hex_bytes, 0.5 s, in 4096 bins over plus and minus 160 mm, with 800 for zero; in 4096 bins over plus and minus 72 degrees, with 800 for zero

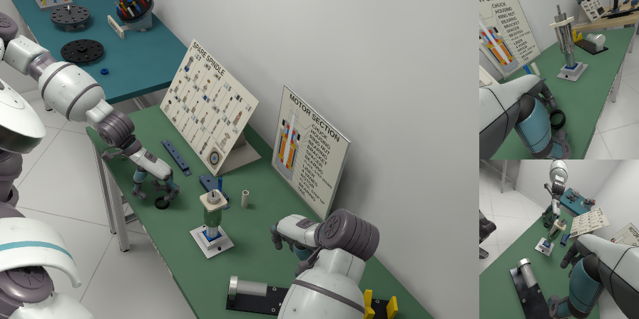R 177 925 611, -1 100 0, -50 -1 86, 41, tips 22 15 146, 22 100 148, 9 54 93. L -186 1114 934, 0 97 -25, -100 2 9, 32, tips 24 -22 137, 24 -94 138, 9 -55 93. Base. Camera 1143, 5 70 71, 100 -7 0

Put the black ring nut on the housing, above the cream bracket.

800800800800800800A718008008008008008008008008007D57AA82F800800800BB7800800800800800800800800800800800800
